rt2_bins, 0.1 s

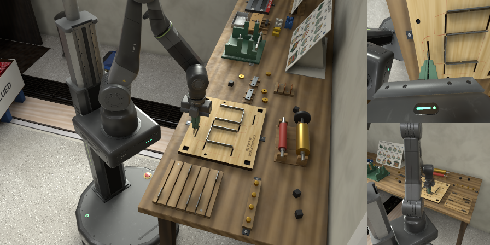R 298 199 55, 0 0 -100, 86 51 0, 2. Base. Camera 1048 -541 1039, -55 49 -68, 67 74 0

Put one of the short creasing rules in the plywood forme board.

0 126 132 124 128 128 128 255 128 128 128
